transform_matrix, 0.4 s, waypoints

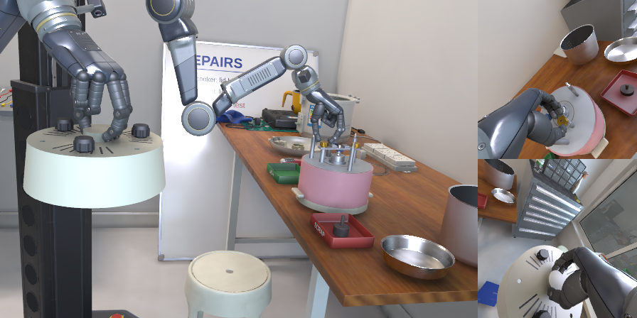R 408 -268 306, 0 0 -100, 99 15 0, 32, tips 14 24 124, 24 69 125, 6 71 125, -10 43 56, -22 42 51. L 448 457 194, 0 -1 -100, -85 -53 1, 19, tips 15 -30 124, 24 -63 124, 6 -64 124, -10 -43 56, -22 -42 51. Base. Camera 927 -674 460, -53 80 -28, 81 58 9
right matrix: -0.145 0.989 -0.002 0.408 0.989 0.145 0.000 -0.268 0.000 -0.002 -1.000 0.306; gripper: 0.032; thumb: 0.014 0.024 0.124; index: 0.024 0.069 0.125; middle: 0.006 0.071 0.125; ring: -0.010 0.043 0.056; little: -0.022 0.042 0.051
left matrix: 0.526 -0.850 -0.003 0.448 -0.850 -0.526 -0.009 0.457 0.006 0.007 -1.000 0.194; gripper: 0.019; thumb: 0.015 -0.030 0.124; index: 0.024 -0.063 0.124; middle: 0.006 -0.064 0.124; ring: -0.010 -0.043 0.056; little: -0.022 -0.042 0.051
base: 0.000 0.000 0.000

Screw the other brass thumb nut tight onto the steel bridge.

right gripper: 0.017; thumb: 0.018 0.050 0.116; index: 0.022 0.055 0.121; middle: 0.006 0.058 0.121; little: -0.021 0.041 0.052
left matrix: 0.966 -0.258 -0.002 0.449 -0.258 -0.966 -0.002 0.456 -0.001 0.002 -1.000 0.193; gripper: 0.020; thumb: 0.015 -0.029 0.124; index: 0.024 -0.065 0.125; middle: 0.006 -0.064 0.125; ring: -0.010 -0.042 0.060; little: -0.021 -0.039 0.056
